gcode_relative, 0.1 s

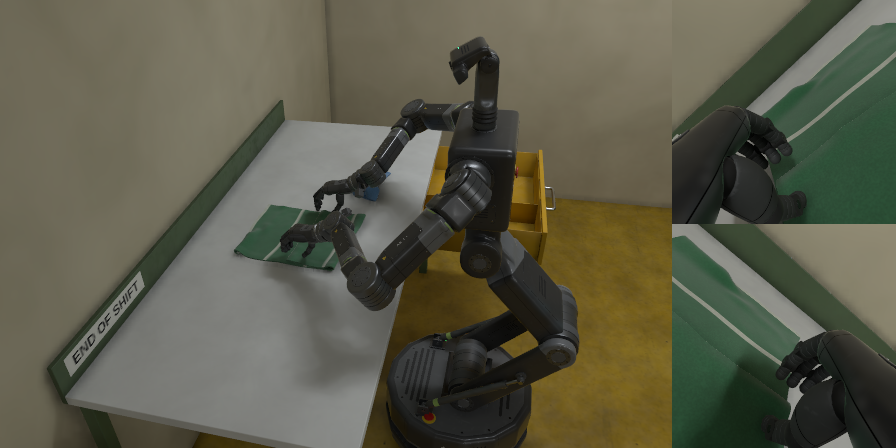R 520 -136 837, 34 3 -94, 94 7 35, 38, tips 15 20 124, 21 74 125, 4 73 125, -12 74 122, -28 76 109. L 537 111 837, 34 -7 -94, -92 19 -35, 38, tips 15 -20 124, 21 -74 125, 4 -73 125, -13 -74 122, -28 -76 110. Base. Camera -59 1486 1932, 26 -79 -56, -96 -29 -5

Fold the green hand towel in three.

T1 G91 G1 X-0.3 Y0.0 Z5.8 A0.0 B1.1 C0.0 S37.9
T2 G91 G1 X0.8 Y0.0 Z5.8 A0.5 B1.4 C0.0 S38.6
